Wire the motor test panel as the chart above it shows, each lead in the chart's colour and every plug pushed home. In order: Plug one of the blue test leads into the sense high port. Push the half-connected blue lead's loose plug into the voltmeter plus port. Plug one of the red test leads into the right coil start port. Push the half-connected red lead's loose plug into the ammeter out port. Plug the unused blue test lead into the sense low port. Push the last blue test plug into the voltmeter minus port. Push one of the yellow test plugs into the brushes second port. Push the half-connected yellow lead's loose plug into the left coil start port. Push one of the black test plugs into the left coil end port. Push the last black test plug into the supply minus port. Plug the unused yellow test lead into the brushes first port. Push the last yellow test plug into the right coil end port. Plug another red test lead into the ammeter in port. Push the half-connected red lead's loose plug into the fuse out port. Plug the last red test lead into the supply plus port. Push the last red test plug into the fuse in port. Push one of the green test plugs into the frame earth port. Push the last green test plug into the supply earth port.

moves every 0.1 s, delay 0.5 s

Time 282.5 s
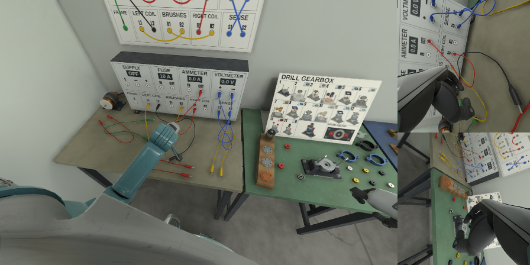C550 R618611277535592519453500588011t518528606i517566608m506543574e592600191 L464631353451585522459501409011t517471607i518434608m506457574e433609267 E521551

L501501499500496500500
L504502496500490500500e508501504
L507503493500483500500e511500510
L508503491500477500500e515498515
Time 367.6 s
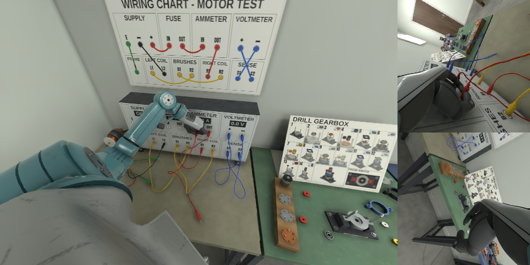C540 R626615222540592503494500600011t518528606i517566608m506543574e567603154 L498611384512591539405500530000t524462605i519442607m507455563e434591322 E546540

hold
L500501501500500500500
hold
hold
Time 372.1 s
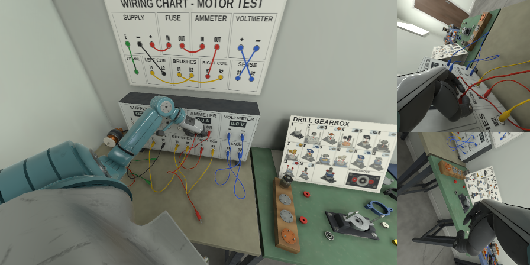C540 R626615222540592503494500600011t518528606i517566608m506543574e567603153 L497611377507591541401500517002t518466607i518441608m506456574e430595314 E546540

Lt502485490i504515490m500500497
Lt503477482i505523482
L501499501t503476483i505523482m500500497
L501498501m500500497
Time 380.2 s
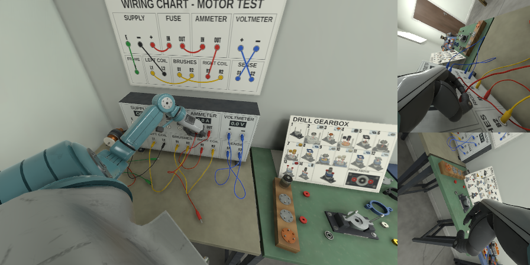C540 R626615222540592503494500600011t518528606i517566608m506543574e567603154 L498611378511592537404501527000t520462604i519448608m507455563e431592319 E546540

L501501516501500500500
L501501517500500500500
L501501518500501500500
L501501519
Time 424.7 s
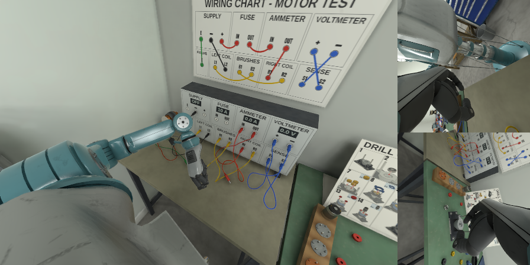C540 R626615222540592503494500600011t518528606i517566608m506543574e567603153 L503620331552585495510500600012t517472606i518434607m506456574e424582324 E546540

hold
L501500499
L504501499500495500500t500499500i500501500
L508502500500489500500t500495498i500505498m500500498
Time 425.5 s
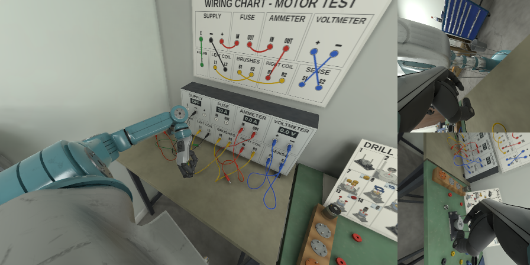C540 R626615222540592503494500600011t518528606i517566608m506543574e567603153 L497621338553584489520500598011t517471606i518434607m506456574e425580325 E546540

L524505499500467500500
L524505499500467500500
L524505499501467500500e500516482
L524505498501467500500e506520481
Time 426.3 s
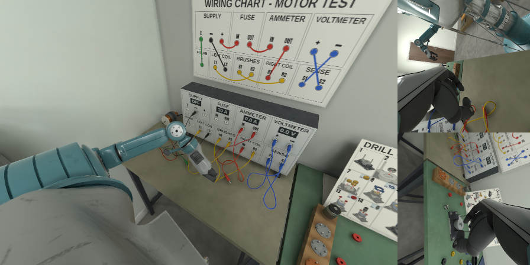C540 R626615222540592503494500600011t518528606i517566608m506543574e567603153 L515625339542585532441499580010t517471606i518435607m506456574e420588314 E546540

L523505500500466500500
L524504500501466500500
L523506499501467501500
L521508500500469501500e546511478
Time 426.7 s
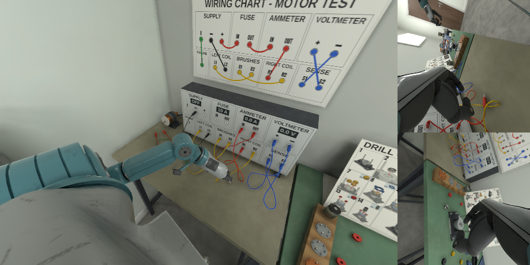C540 R626615222540592503494500600011t518528606i517566608m506543574e567603153 L524627339523585548410500543010t517471606i518435607m506456574e428601304 E546540

L515513505500475500500e529503495
L508519511501482500500e514500504
L501525515500491500500e502499506
L497527517500497500500
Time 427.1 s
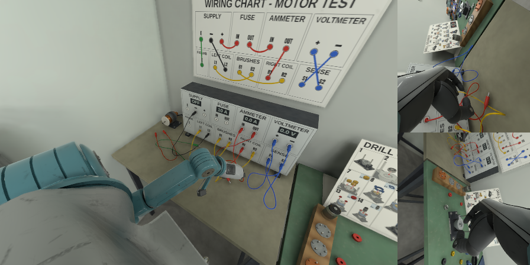C540 R626615222540592503494500600011t518528606i517566608m506543574e567603153 L533629339498585553400500495010t517471606i518435607m506456574e450612288 E546540

L495523514
L496516510
L498508505
hold
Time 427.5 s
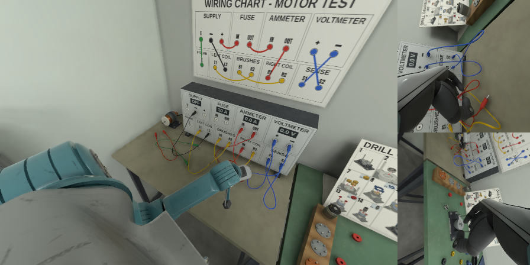C540 R626615222540592503494500600011t518528606i517566608m506543574e567603153 L537636343483585551405500468010t517471606i518435607m506456574e457613288 E546540

hold
hold
L500510499500499500500
L500520499500498500500
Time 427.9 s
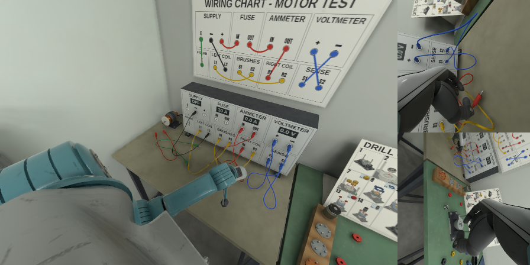C540 R626615222540592503494500600011t518528606i517566608m506543574e567603153 L536644348483584551405500468010t517471606i518435607m506456574e456613289 E546540

L500523499
L500520501
L499515503
L498510505
L497506507
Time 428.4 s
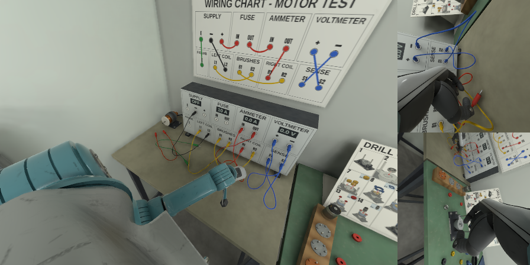C540 R626615222540592503494500600011t518528606i517566608m506543574e567603153 L535647347482585550406500467010t517471606i518435607m506456574e456613288 E546540

L498504507
L498503506
L499501504
hold
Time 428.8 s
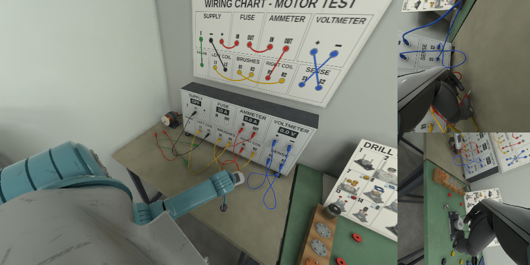C540 R626615222540592503494500600011t518528606i517566608m506543574e567603153 L535654348482584550406500466010t517471606i518435607m506456574e456613287 E546540

hold
hold
Lt500498500i500502500
Lt500495500i500504500
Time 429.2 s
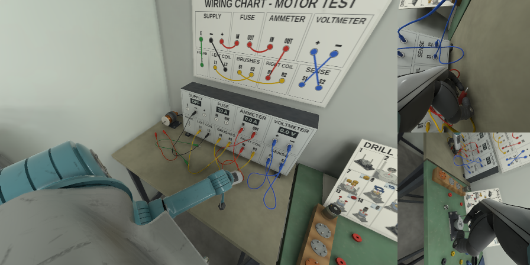C540 R626615222540592503494500600011t518528606i517566608m506543574e567603153 L534656351482585550406500466010t517471606i518435607m506456574e455613289 E546540

Li500504500
L500501500i500505500
Li500505500
Li500502500
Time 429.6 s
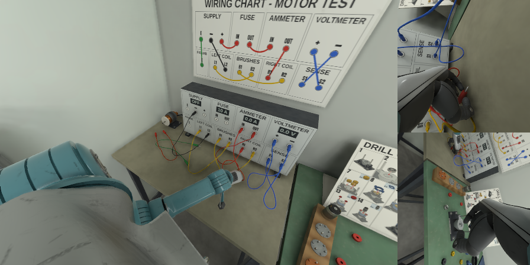C540 R626615222540592503494500600011t518528606i517566608m506543574e567603153 L534656351482584550406500466009t517470606i518435607m506456574e455613289 E546540

Lt501500499i501502499m500500499
L499501500t501495497i501506497m500500497
Lt501492495i502509495
Lt501494497i501506497m500500497
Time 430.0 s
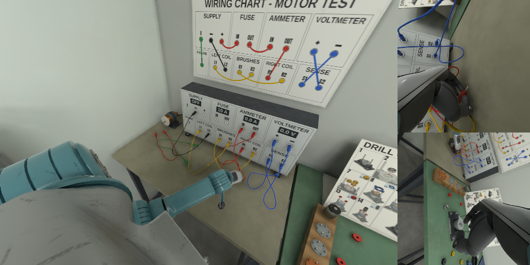C540 R626615222540592503494500600011t518528606i517566608m506543574e567603153 L534656351482584550406500466003t517466606i518440608m506456574e455613289 E546540

Lt500495499i500504499m500500497
L501498498t500497500i500503500m500500497
L502495495500499500500t500497499m500500497
L502492489500496499500i501504498m500500497e500501497
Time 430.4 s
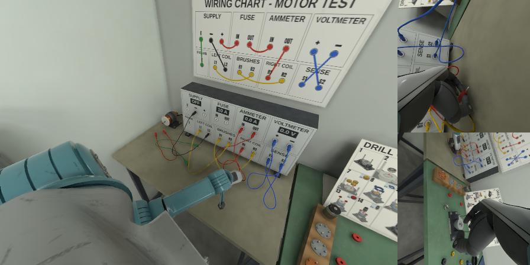C540 R626615222540592503494500600011t518528606i517566608m506543574e567603153 L534656351482585550406500466001t518465605i519443606m506456572e455613289 E546540

L500491482500493499500t501495498i501505498m500500497e500501496
L497493474500486500500e503502489
L495495467499479500500m500500497e508503484
L493496463500475500500e512503482
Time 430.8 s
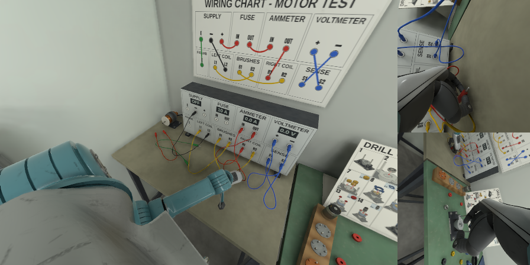C540 R626615222540592503494500600011t518528606i517566608m506543574e567603153 L534655350481585550406500466002t517466606i518442608m506456568e455613288 E546540

L492497462500473501500t501494497i501506497m500499498e515503483
L492497461500472501500t501493497i501507497e518502485
L492498462500473500500t501492496i501508496e520501482
L493500468500477500500t501491496e518500478
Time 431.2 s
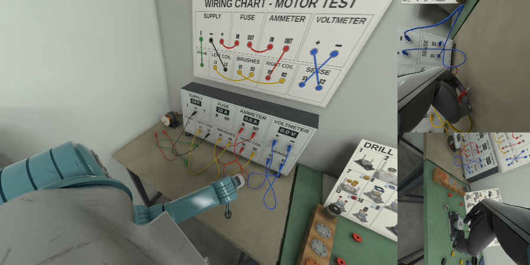C540 R626615222540592503494500600011t518528606i517566608m506543574e567603153 L533652339473585545415500448001t518466606i519442608m506456564e456614284 E546540

L494504474500482501500t501490495i502509495e515499479
L497508484500489501500t502491496i502508496e509499489
L499512492500495500500t501495498i501505497e504500500
L500511498500498500500t501496499i500504498e500500506
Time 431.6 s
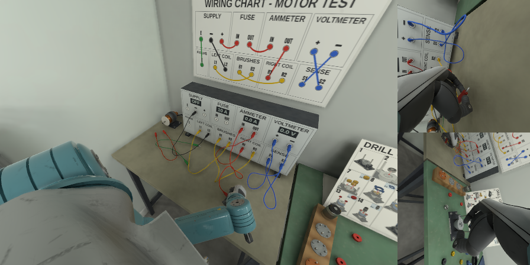C540 R626615222540592503494500600011t518528606i517566608m506543574e567603153 L529651323458585531441500419001t517466606i518443608m506455563e463615277 E546540

L500507500e499500507
L500503501t501495498e499500505
hold
hold
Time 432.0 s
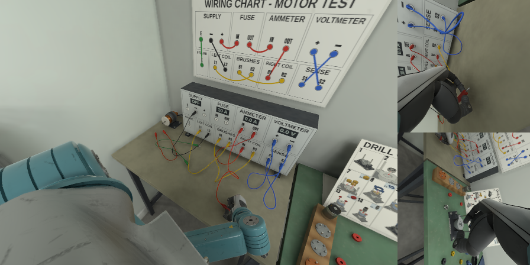C540 R626615222540592503494500600011t518528606i517566608m506543574e567603153 L527654315452585523457500410001t517465606i519443608m506455563e467615272 E546540

hold
Lt501496498i501504498
Lt500499499i500501499
Lt500501500i500499500
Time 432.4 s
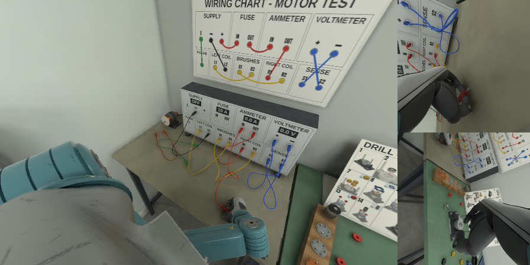C540 R626615222540592503494500600011t518528606i517566608m506543574e567603153 L527656315452585523458500409002t517466606i518443608m506455563e467614274 E546540

Lt500501500i500499500
Lt500502500i500498500
Lt500503500i500498500
Lt500506502i499493500m500500502
Lt500505500i499493500m500501506
Lt500503500i499494500
Li500499500m500500506
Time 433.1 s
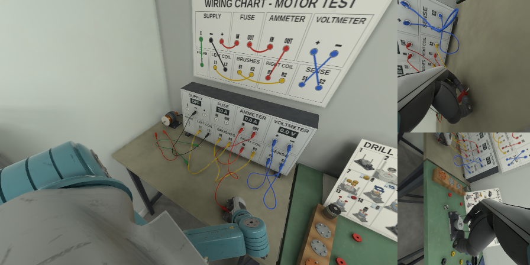C540 R626615222540592503494500600011t518528606i517566608m506543574e567603153 L527656315452585523457500409004t517467606i518441608m506455563e467614274 E546540

Lt500499500m500500506
Lt500497499i500502499
Lt501494498i501505498m500500501
Lt501493497i501507497m500500497
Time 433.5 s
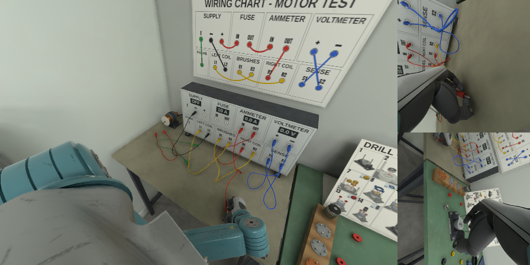C540 R626615222540592503494500600011t518528606i517566608m506543574e567603153 L527656315452585523457500409012t517472607i518434608m506456567e467614274 E546540

L500499500t501495498i501505498
L500495500t500498500i500502500m500500497
L500490500t500501501i500499501m500500497
L500484500500504500500i500499501m500500497
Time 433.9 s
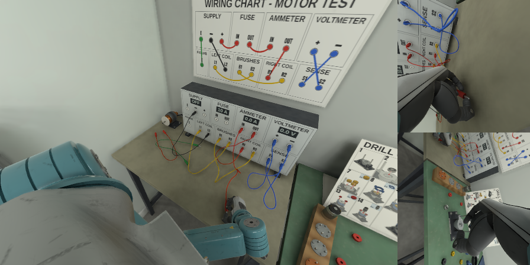C540 R626615222540592503494500600011t518528606i517566608m506543574e567603153 L527656315452585523457500409011t517471606i518435607m506456573e467614274 E546540

L499480499500509500500t500500501i500500501
L498479499500517500500t500503501i499497501
L497481499500524500500m500500501
L497484499500529500500t500503500m500500502
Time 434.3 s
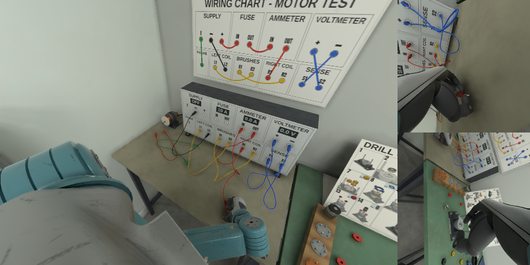C540 R626615222540592503494500600011t518528606i517566608m506543574e567603153 L527654315452585523458500409003t518466605i518439606m506456569e467614274 E546540

L497486499500532500500m500500503e463495527
L497488500500533500500m500500503e462491532
L497491501499532500500e463487534
L498495501499532500500m500500502
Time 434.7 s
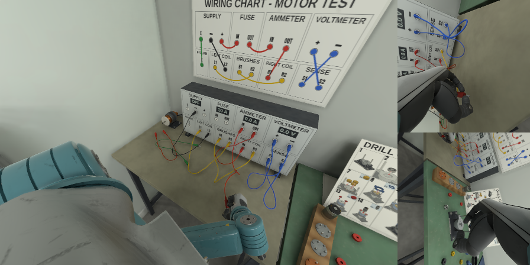C540 R626615222539592503494500600011t518528606i517566608m506543574e567603153 L527646315457585531442500419007t518468606i518437607m506456567e459615277 E546540

L498498501500533500500t500501500
L498500501500533500500i500499500m500500503
L499500502500532500500
L499500502500532500500m500500502
